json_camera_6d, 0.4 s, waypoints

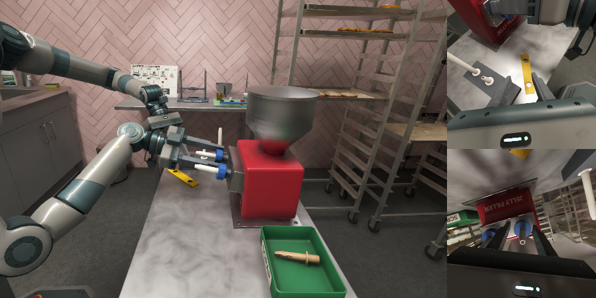R -14 26 720, 96 23 16, 6 -74 67, 60. L -159 31 859, 42 90 -10, -71 26 -65, 56. Base. Camera 440, 4 -91 -40
{"right": {"position": [-0.014, 0.026, 0.720], "rotation": [-0.274, 0.629, 0.728, 0.062, -0.744, 0.666], "gripper": 0.060}, "left": {"position": [-0.159, 0.031, 0.859], "rotation": [0.558, -0.350, -0.752, -0.713, 0.261, -0.651], "gripper": 0.056}, "base": [0.000, 0.000, 0.000]}

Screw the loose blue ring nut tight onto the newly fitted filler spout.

{"right": {"position": [-0.015, 0.025, 0.722], "rotation": [-0.231, 0.972, -0.039, -0.169, 0.000, 0.986], "gripper": 0.060}, "left": {"position": [-0.160, 0.031, 0.860], "rotation": [0.558, -0.350, -0.752, -0.713, 0.261, -0.651], "gripper": 0.056}, "base": [0.000, 0.000, 0.001]}
